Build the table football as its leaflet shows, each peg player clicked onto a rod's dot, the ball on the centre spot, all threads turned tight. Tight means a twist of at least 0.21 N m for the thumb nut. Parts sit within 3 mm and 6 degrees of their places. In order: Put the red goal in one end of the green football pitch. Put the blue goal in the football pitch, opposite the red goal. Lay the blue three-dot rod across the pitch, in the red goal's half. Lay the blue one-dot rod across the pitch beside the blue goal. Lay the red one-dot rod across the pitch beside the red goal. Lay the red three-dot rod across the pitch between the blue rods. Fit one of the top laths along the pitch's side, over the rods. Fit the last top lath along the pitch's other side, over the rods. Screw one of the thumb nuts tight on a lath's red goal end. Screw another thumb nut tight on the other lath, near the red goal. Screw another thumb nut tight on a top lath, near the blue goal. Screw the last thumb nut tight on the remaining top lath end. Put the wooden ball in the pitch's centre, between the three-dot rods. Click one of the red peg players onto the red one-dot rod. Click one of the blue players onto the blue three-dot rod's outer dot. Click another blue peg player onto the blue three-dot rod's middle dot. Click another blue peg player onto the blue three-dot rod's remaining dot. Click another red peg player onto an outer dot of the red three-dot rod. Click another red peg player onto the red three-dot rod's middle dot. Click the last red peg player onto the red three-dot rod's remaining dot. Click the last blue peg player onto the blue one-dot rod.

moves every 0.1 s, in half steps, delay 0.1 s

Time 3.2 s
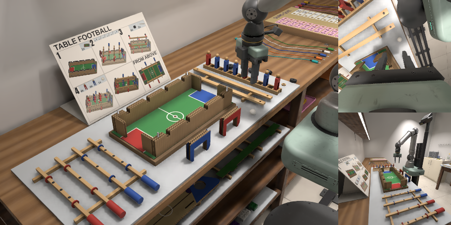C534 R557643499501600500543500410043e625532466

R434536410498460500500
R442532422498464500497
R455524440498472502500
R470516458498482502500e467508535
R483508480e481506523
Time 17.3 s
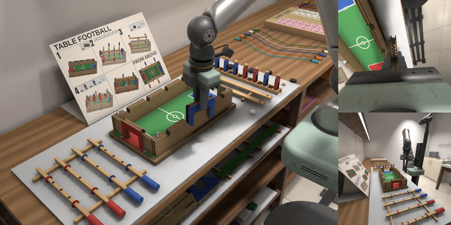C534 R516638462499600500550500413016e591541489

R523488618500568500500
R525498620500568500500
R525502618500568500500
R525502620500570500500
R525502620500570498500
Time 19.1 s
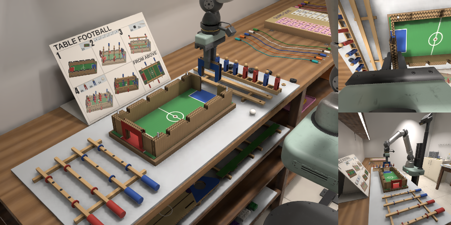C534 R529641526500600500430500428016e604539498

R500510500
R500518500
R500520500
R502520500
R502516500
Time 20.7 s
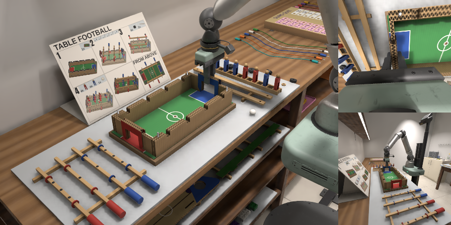C534 R529657526500600500430500428016e597543504

R500504500
hold
hold
R500500500500500500512
hold
hold
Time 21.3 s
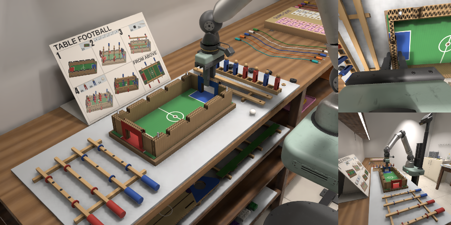C534 R529658526500600500430500428028e597543505

hold
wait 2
R500482500
R500458500
R500428500500498500500
R497414496500490500500
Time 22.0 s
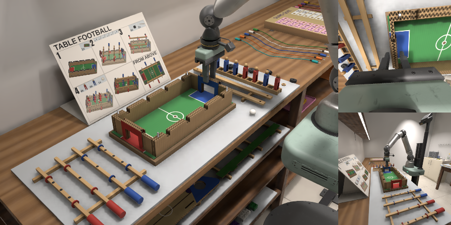C534 R529652526500600500430500428028e599542503

R488434484500458500500
R478466475500422500500
R473494470500406498500
R473506468500404498500e489512524
R473514468500404500500e488514530
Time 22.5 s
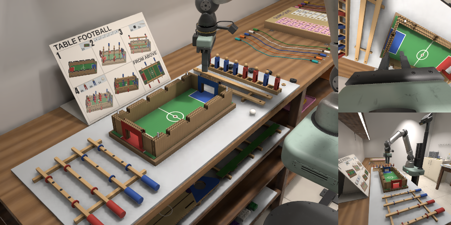C534 R525641520500600500482500402028e602539499

R473518470500406500500
R473518470500410500500
R476518473500418500500
R483514480500436500500
R488510486500458500500
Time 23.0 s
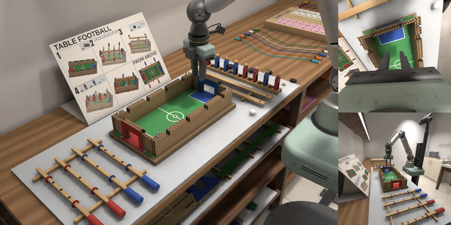C534 R518645512500600500561500421028e598543507

R495504493500480500500
hold
hold
B500501500
B500507500
B500517500
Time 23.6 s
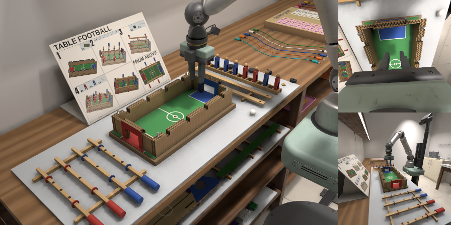C534 R517646511500600500571500430028e596545508

R498500498500498500500 B501529500
B501540500
R500502500500500500500 B501549500
B502556500
B502561500
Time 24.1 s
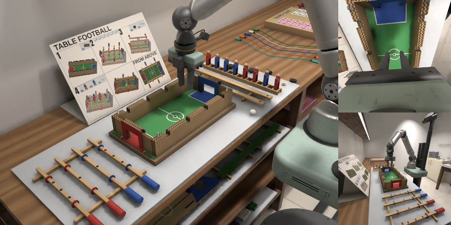C534 R507646500500600500572500430028e585545496

B501564500
B501565500
B502562500
B502558500
R500500500 B501552500
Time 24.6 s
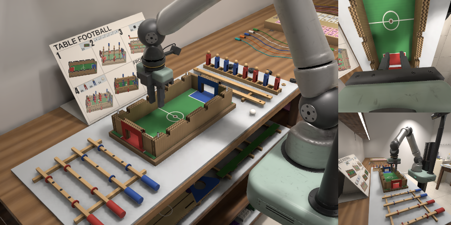C534 R480646473500600500572500430028e560545471

B501544500
B501534500
B500522500
B500510500
hold
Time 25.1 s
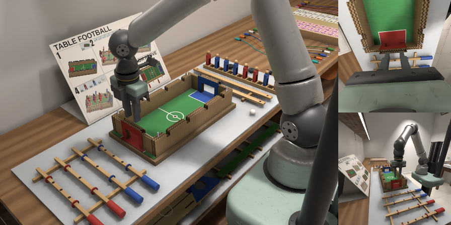C534 R465646457500600500572500430028e545545455

hold
hold
hold
R495502495500484500500
R490502487500464500500
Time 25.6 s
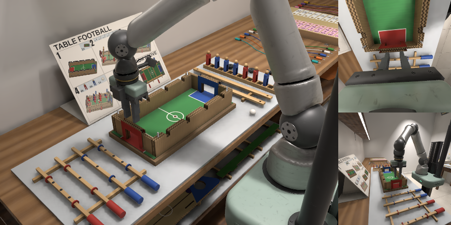C534 R465646457500600500572500430028e545545455

R485506478500442500500
R480508471500424500500
R477512467500412500500
R475514467500406500500
R475518465500406500500
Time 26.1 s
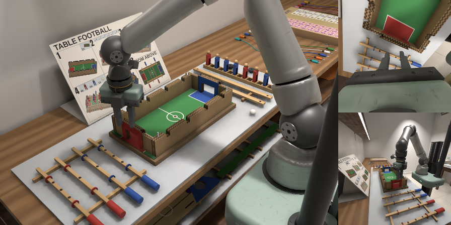C534 R460648451500600500598500482028e541549460

R475524465500406500500
R477536467500410500500e463544536
R480544471500420500500e460546534
R485546480500446500500e469538523
R492538489500474502500e480524513
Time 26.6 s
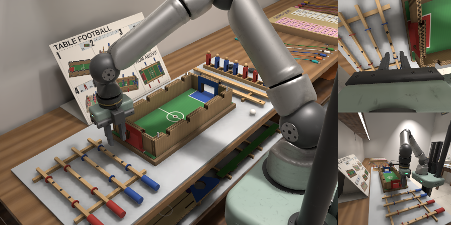C534 R454656442501600500578499563028e531559469

R497524496500490502500
R500508500500498500500
hold
hold
hold
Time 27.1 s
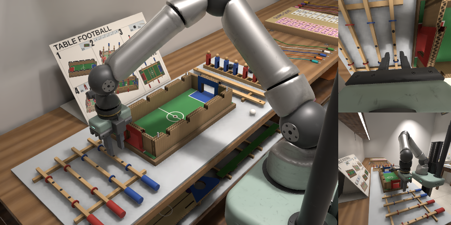C534 R453662441500600500570500572028e528563471

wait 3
R502514500
R502530500
R502540500
R502542500
R502536500
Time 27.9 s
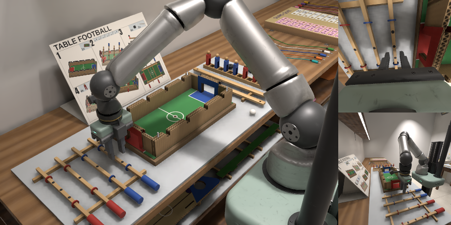C534 R453667441500600500570500572028e526565472

R500524500
R500512500
R500504500
hold
R500500500500500500472
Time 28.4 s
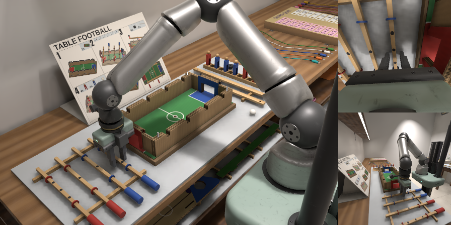C534 R454673441500600500570500572028e524567472

hold
hold
hold
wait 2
R500480500500502500500
R500454502500504500500
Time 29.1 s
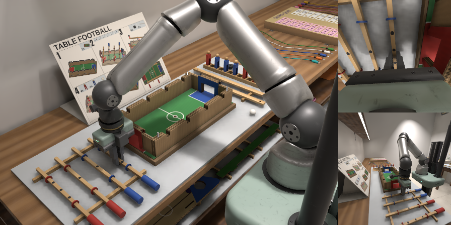C534 R454673441500600500570500572009e524567472

R505426507500514500500
R511408517500528500500
R520402527500554500500
R528410540500578500500
R533434548500592500500
